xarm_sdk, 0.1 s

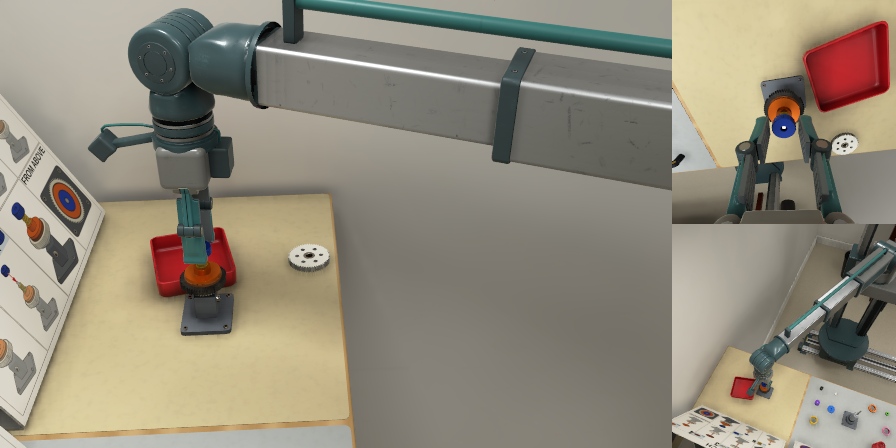R 856 -359 110, 0 1 -100, -12 -99 -1, 32. Camera 733 430 634, -4 -84 -54, -100 5 -1
arm.set_servo_cartesian([855.5, -358.8, 110.4, -179.7, 0.1, -6.7])
arm.set_gripper_position(282)

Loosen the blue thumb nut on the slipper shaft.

arm.set_servo_cartesian([855.4, -358.8, 110.6, -179.7, 0.1, -7.0])
